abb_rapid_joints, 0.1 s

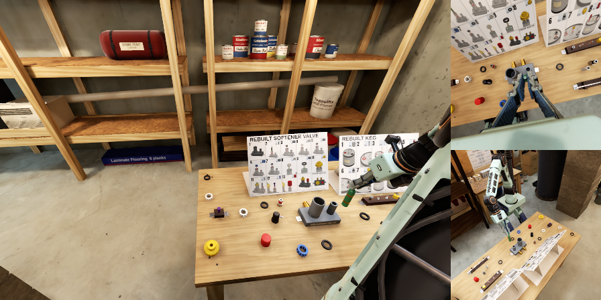R joints 55 17 0 104 30 47 107, 421 -368 250, 45 0 -89, 0 -100 0, 9. Torso joints 301. Base. Camera 9 128 696, 83 -7 -56, -8 -100 0
MoveAbsJ [54.8,16.6,0.5,104.3,30.1,46.9,107.0], vmax, fine, tool0;
g_MoveTo 8.9;
Set_torso [300.6];
Set_base [0.0,0.0,0.0];

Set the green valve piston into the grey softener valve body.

MoveAbsJ [53.6,16.0,0.7,105.1,29.9,46.1,108.2], vmax, fine, tool0;
g_MoveTo 0.3;
Set_base [-0.2,0.2,0.0];
